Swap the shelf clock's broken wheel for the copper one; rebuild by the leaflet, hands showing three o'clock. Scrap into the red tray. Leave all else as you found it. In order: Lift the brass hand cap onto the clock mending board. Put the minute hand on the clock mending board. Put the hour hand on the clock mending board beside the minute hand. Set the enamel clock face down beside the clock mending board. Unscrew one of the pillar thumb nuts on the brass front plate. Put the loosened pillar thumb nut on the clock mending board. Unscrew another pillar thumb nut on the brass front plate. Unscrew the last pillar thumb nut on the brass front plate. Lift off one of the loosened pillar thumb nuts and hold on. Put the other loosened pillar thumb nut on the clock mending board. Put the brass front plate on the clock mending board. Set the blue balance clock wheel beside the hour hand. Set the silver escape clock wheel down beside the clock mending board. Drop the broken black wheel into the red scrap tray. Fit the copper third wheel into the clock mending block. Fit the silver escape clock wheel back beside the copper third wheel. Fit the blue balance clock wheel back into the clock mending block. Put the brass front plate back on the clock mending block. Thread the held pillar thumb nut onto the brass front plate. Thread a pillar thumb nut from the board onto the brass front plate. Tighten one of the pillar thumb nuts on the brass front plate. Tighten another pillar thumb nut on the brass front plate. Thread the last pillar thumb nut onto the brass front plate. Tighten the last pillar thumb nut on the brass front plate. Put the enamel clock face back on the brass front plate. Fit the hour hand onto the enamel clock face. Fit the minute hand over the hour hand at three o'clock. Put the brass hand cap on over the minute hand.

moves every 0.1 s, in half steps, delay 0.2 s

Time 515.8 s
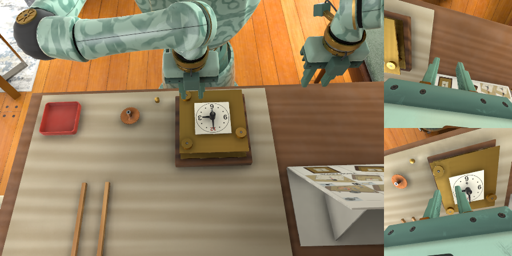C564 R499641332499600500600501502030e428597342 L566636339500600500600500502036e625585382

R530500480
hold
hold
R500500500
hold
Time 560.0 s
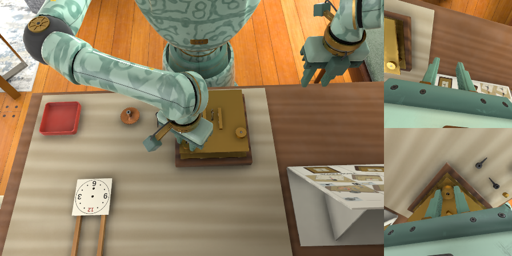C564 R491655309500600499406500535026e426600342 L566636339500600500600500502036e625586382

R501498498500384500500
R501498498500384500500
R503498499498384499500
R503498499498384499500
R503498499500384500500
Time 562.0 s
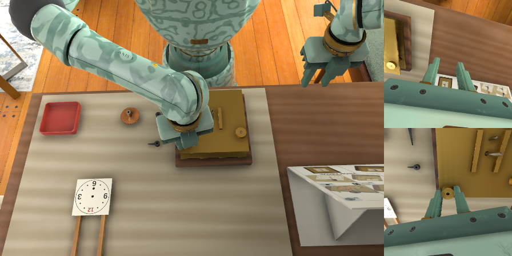C564 R491654309500600499597500525026e429586343 L566636339500600500600500502036e625585382

R499500502500614500500
R500500500500616500500
R500500500500616500500e494518498
R499498502500616500500
R499498502500614500500
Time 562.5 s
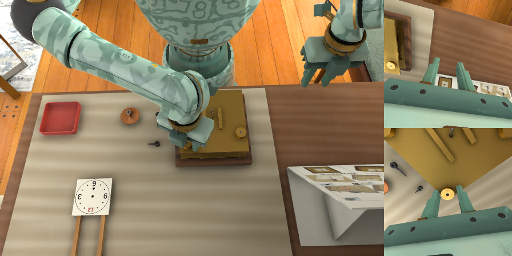C564 R491654309500600499577500437036e428589343 L566636339500600500600500502036e625585382

R499498502497614501500
R499500502497616501500
R500500500500614500500
R500500500500616500500
R500498500498614499500
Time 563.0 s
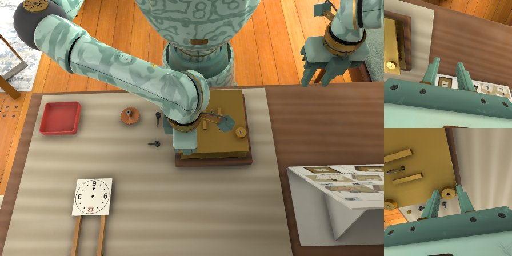C564 R491654309500600499489499401036e427592343 L566636339500600500600500502036e625586382

R499498502498616499500
R499498502500616500500
R499500502500616500500
R500500500500616500500e501524498
R499500502500614500500
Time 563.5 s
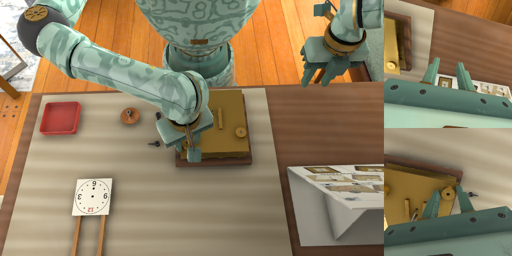C564 R491654309500600499403500477036e426597342 L566636339500600500600500502036e625586382

R499498502500608500500
R502498501499566502500
hold
R499500502500502500500
hold
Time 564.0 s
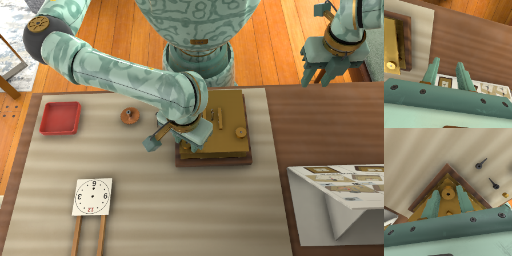C564 R491654309500600499418500557036e426601342 L566636339500600500600500502036e625586382

R499498502500492500464
R500498500500454500500
R500498500500412500500
R500498500500394500500
R502498501500390500500
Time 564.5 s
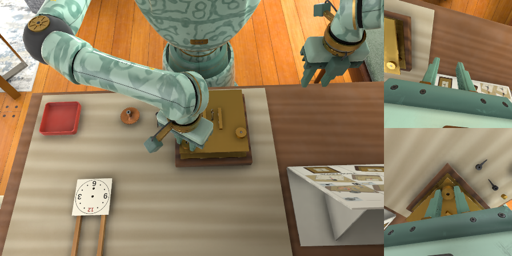C564 R491654309500600499407500537026e426599342 L566636339500600500600500502036e625586382

R502498501500392500500
R502496501500392500500
R500496500500392500500
R500496500500390500500e502490501
R502496501500392500500
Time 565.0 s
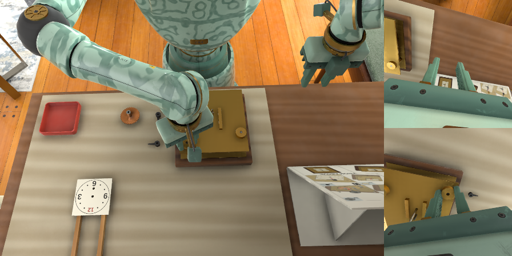C564 R491654309500600499422499438026e427594343 L566636339500600500600500502036e625586382

R502496501500394500500
R502496501500392500500
R502496501502392501500
R502494501502392501500
R502494501500394500500
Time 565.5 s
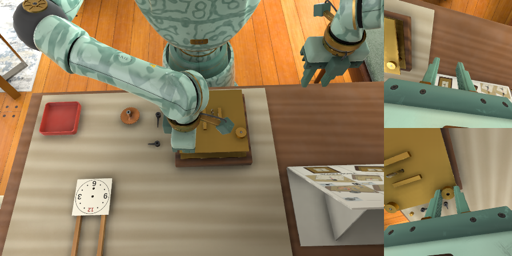C564 R491654309500600499504499400026e427591343 L566636339500600500600500502036e625585382

R502494501500392500500
R502494501502392501500
R502494501502390501500
R500496500500392500500
R500496500501392498500
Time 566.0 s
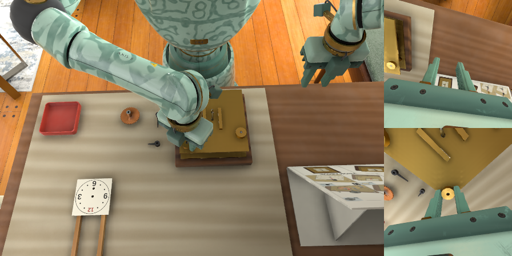C564 R491654309500600499593500463026e429587343 L566636339500600500600500502036e625585382

R499496502500400500500
R501498503500440500500
R500500500500480500500
R500498500
hold
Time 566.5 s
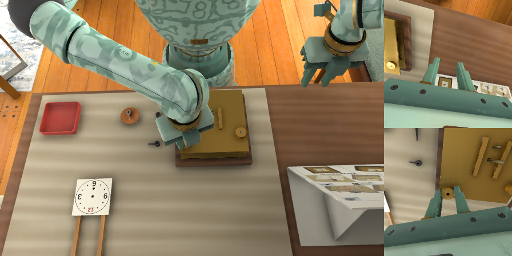C564 R491653309500600499592500539026e429585344 L566636339500600500600500502036e625585382

hold
hold
R496478500 L499498502500466500500
R489458500500506500500 L499498502500432500500
R477464499500532500500 L499500502500422500500
R466482499500562500500 L500500500498420499500
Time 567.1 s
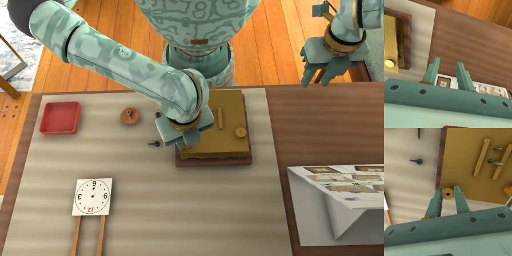C564 R490652309500600499591500541026e429584344 L566636339500600500599500513036e625586381

R456492497500584500500e464508504 L500500500498418499500
R450496494500594500500 L499498502499426502500
R446498495500600500500 L499498502499454502500
R443498496499602502500
R441498495500604500500
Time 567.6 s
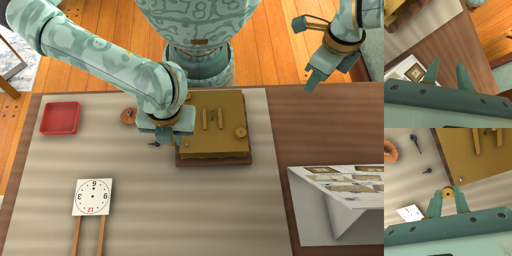C564 R480647308500600499598499480026e420583346 L566636339500600499563501577036e625588381

R441498495500602500500
R441498495500602500500
R443500496500602500500
R446508495499602502500
R452518495499598502500
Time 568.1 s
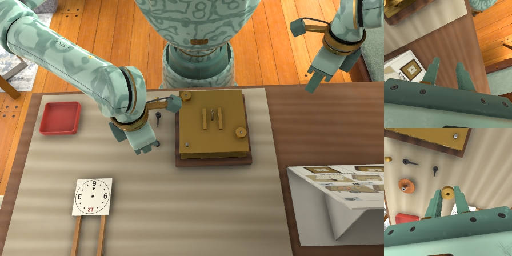C564 R464646306500600499538499407026e407585350 L566636339499600499559501581036e625589381

R460534496500578500500
R468552498500554500500
R479568498499528502500
R489576500
R495572502498502499500
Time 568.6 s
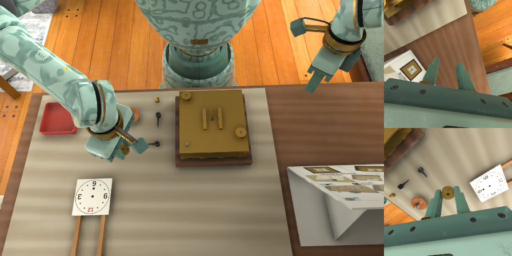C564 R452654305500600500460500408026e399591353 L566636339499600499559501581036e625588381

R499560502
R499534502
R501508503500498500500
R501498503
hold
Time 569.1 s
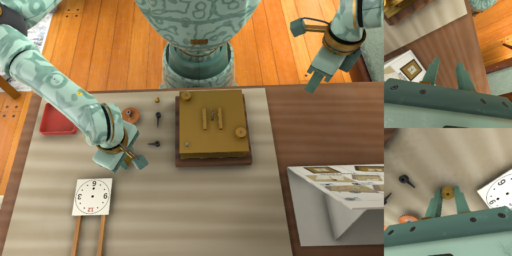C564 R451672304500600499456499410026e399601352 L566636339499600499559501581036e625588381

hold
R500502500
R500504500
R499506502
R499506502
R500508500
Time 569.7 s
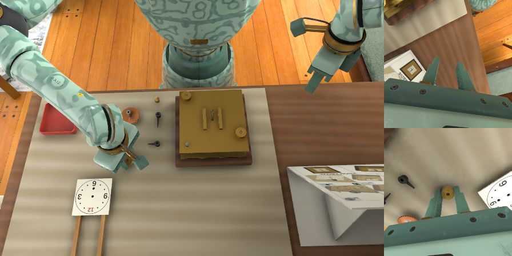C564 R451672304500600499457499410026e399601352 L566636339499600499559501581036e625588381

R500498500
hold
hold
hold
hold
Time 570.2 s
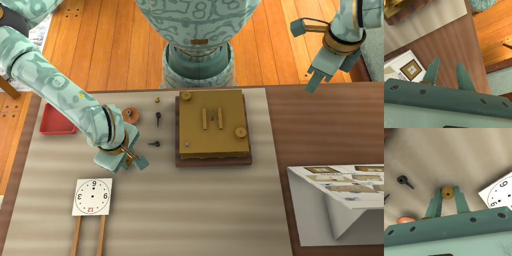C564 R451673304500600500457499410026e399601352 L566636339499600499559501581036e625589381

hold
R499498502500500500510
hold
hold
hold
R502496501 L496498498
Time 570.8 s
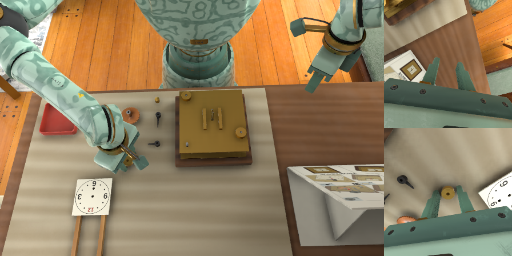C564 R451673305500600499457499410036e399601352 L566636339499600499559501581036e625588381

R502472501 L477498488
R500444500 L454498476500502500500
R502424505 L434498466
R507414509500504500500 L421498460500504500500
R516416518500524500500 L416498458
R526428526500548500500 L418498457497502501500
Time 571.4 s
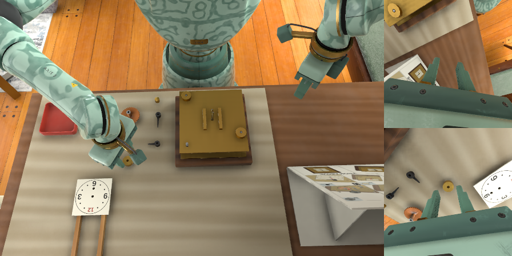C564 R451662305500600499457499410036e398596353 L557636334500600500559500581036e619587372

R536450537500572500500 L418498457497504501500
R546472545500592500500 L418500457
R550488551500600500500 L424516459
R553496555500602500500 L437532465497502501500
R557498556501604498500 L461544479
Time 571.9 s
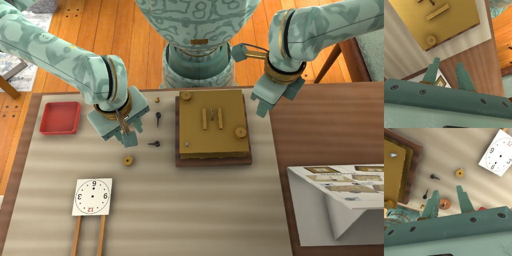C564 R461645315500600499412499453036e400589353 L532636321500600500562500579036e594586353

R557498556501602498500 L482544490499502502500
R557498556500602500500 L494528498
R557500556500602500500 L500508500
R556500558501604498500
R554498557501602498500
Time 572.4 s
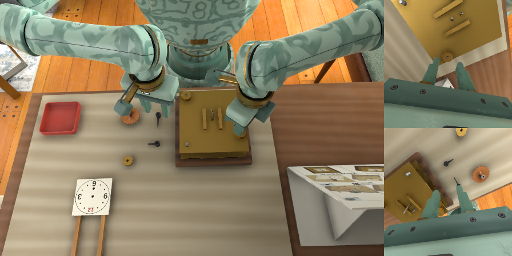C564 R476645330499600499412500547036e408595348 L524645317500600500563500578036e589591350

R550498551501594498500
R544500545501580498500
R525500528502548501500
R507500509502518501500
hold
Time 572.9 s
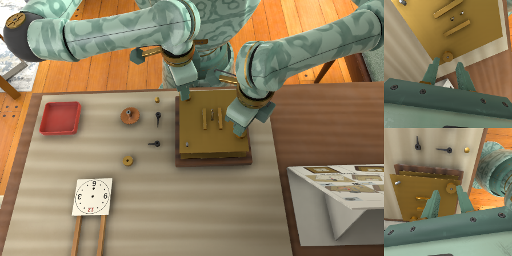C564 R489645343500600499473501596036e417602344 L524645317499600500563501578036e589591350

hold
hold
hold
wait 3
R501514503 L499512502
R501528503 L499528502
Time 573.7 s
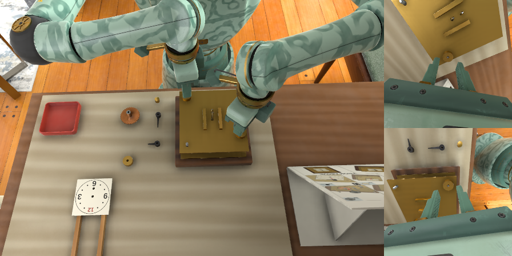C564 R490646344500600499481500598036e418602344 L524645317499600500563501578036e589591350

R499530502 L499532502
R499528502 L499530502
R501526503 L499526502
R501524503 L499524502
R500514500 L499514502
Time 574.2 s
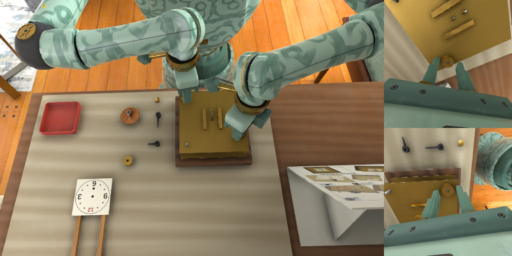C564 R490653344499600500481500598036e418607344 L524653317499600500563501578036e589594349

hold
hold
hold
R499498502500450500464 L502498501500450500464
R499498502500400500500 L500498500500400500500
R502498501498386499500 L501498503500386500500
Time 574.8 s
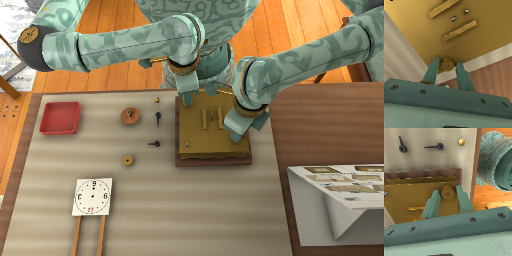C564 R490655344500600499481500598036e418609344 L524655317499600499563501578036e589596349

R502498501500386500500 L501498503500386500500
R499498502500386500500 L501498503499384502500e500530500
R499498502500384500500 L501498503499384502500
R499498502500384500500 L501498503499384502500
R499498502500384500500 L500498504500384500500
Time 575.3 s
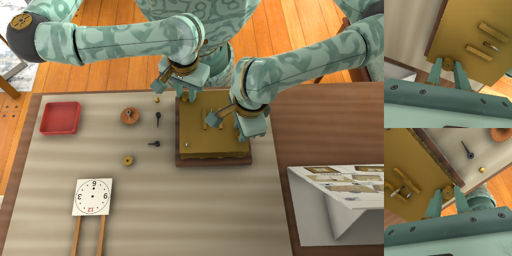C564 R490655344500600499406500533026e418600344 L524655316500600499465501594026e589602349

R499498502500384500500 L500498504502384501500
R499498502500386500500 L498498504501386503500
R499498502500384500500 L498498504501384503500e495536502
R499498502500384500500 L498498504501384503500
R499498502500386500500 L498498504500386504500e499520502
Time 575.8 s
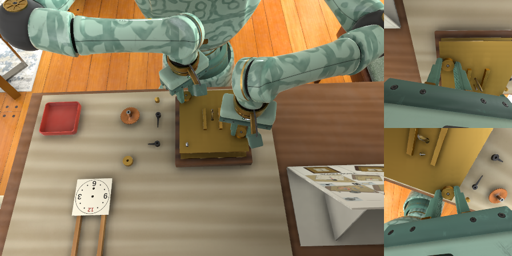C564 R490655344500600499429499430026e419592345 L524655316500600499400500510026e589609349

R499498502500384500500 L498498504498384504500e502508501
R499498502500384500500 L498498504499384502500e500504500
R499498502500384500500 L497498503499384502500e500502500
R499498502500384500500 L497498503498386504500e502502501
R499498502500384500500 L497498503498386504500e502502501
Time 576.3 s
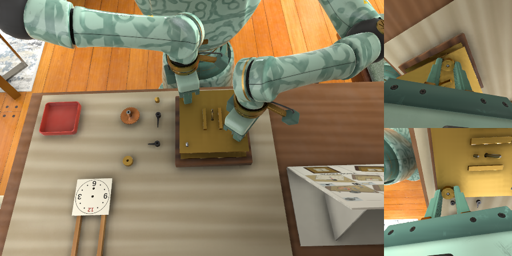C564 R490655344500600499541499409026e420584346 L525655317501600499457500410026e588613349

R499498502500384500500 L497498503499386502500
R499498502500392500500 L497498503499392502500
R499498502500436500500 L497498501499434502500
R499498502500478500500 L497498501499478502500
hold
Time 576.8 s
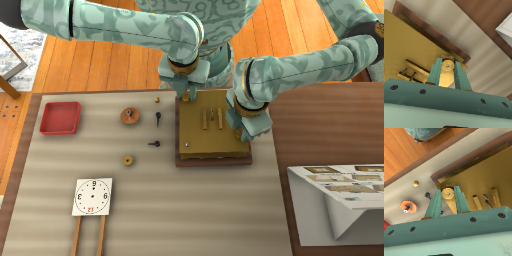C564 R490655344500600499599500484026e421580346 L525655317500600500551499414026e587616350

hold
R499498502500550500510 L497498501500552500510
R499498502500600500500 L497498501500600500500
R499498502500616500500 L497498501500616500500
R500500500500616500500 L499498502500616500500
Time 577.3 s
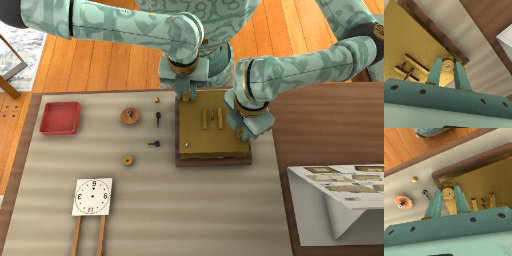C564 R490655344500600499598500478028e421581346 L525655317500600499546499411036e587615350

R500500500500614500500 L500498500500614500500
R500498500498614499500 L500498500500614500500
R499500502500616500500 L501498503500616500500
R499500502500616500500 L501498503498616499500
R500500500500614500500 L500500500498614499500
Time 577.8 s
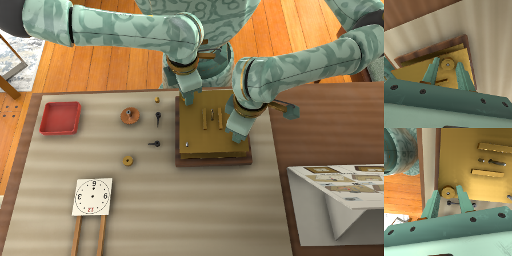C564 R490655344500600499524499403036e419585345 L524655317500600499441499419036e589607349

R502498501500616500500 L499500502501616498500
R501498503500616500500 L499498502501614498500
R499500502500614500500 L500498500500614500500
R499500502500614500500 L502498501500616500500
R500500500500616500500 L501498503498616499500
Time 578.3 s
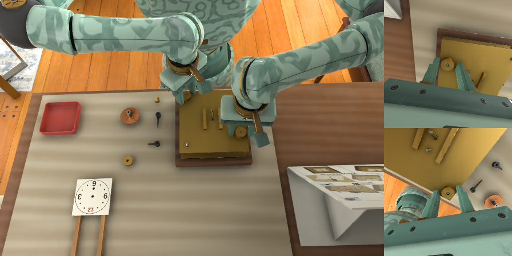C564 R490655344500600500417500444036e418593344 L524655317500600499404500528036e589598349

R500498500499614502500 L499498502498614499500
R500498500499614502500 L500498500501614498500
R501500503500614500500 L500498500501614498500
R501500503500616500500 L499498502500614500500
R499498502500616500500 L501500503500614500500e499490502
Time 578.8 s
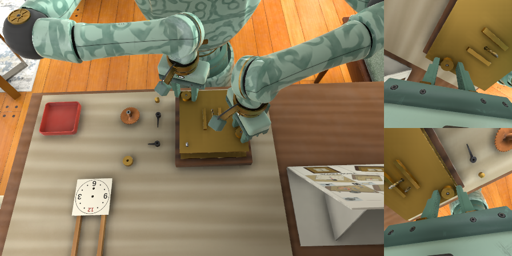C564 R490655344500600499413500550036e418601344 L524655317500600499483501599036e589592349

R499498502500614500500e501540503 L502498501500614500500
R499500502500616500500 L500500500501616498500
R500500500500606500500 L499500502501608498500
R500500500500564500500 L499498502500566500500
R502500501500522500500 L499498502500522500500
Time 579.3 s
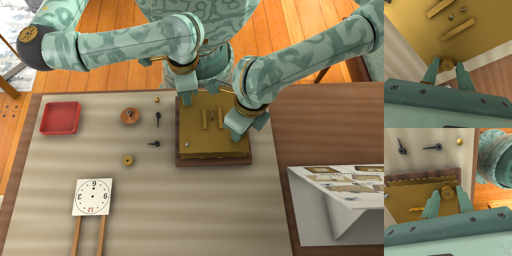C564 R490655344500600499496501600036e418609345 L524655317500600499574501567036e588589350

hold
hold
R499498502500452500464 L501498503500452500464
R499498502500404500500 L501498503500404500500
R499498502498388499500 L500498500499388502500
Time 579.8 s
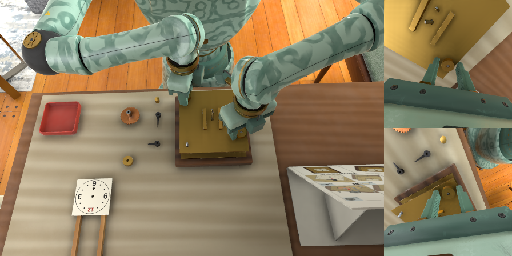C564 R490655344500600499525501597036e418612345 L524655317500600499590501543036e588588350

R499498502498388499500 L500500500499388502500
R499498502499386502500 L501500503500386500500
R499498502499388502500 L501498503499388502500
R499498502497388501500 L501498503499388502500
R499498502498388499500 L501498503500388500500
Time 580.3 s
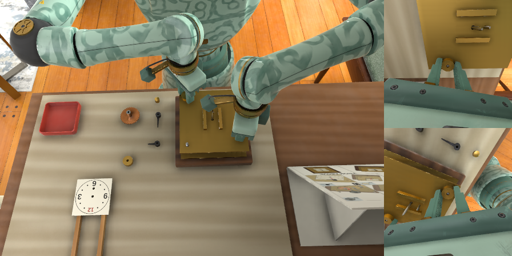C564 R490655344500600500424500565026e418601344 L524655317500600499501501600026e589592349

R499500502500388500500 L501498503500388500500
R499500502500388500500 L500498504499388502500e504528500
R499500502500388500500 L500498504499388502500
R499500502498388499500 L500498504502388501500
R499500502498388499500 L500498506502388501500
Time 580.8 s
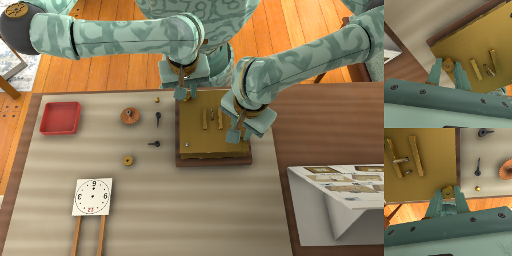C564 R490655344500600500407500463026e418593344 L524655316500600499412500548026e589598349

R499500502500388500500 L498498506501388503500
R499500502499388502500 L498498506501388503500
R499500502499388502500 L498498506501388503500
R499500502500388500500 L496498505500390504500
R499500502500388500500 L496498505498390504500
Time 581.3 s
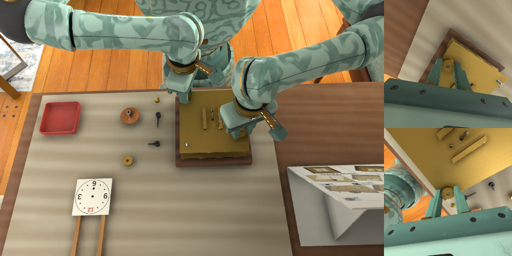C564 R490655344500600499489499401026e419586345 L525655316501600499417500444026e589604349

R499500502500388500500 L497498503498388504500
R499500502500388500500 L497498503500388504500
R499500502500388500500 L495498502498388504500
R499500502500388500500 L495498502499388502500
R499500502500386500500 L496498500498388504500e490536502
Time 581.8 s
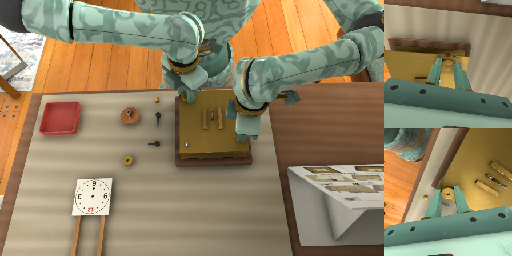C564 R490655344500600499576500435026e420582346 L525655317500600499499499400026e589610349

R499500502500396500500 L496498500498396504500
R499500502500436500500 L496498500498436504500
L496498500499480502500
hold
R499500502500500500500
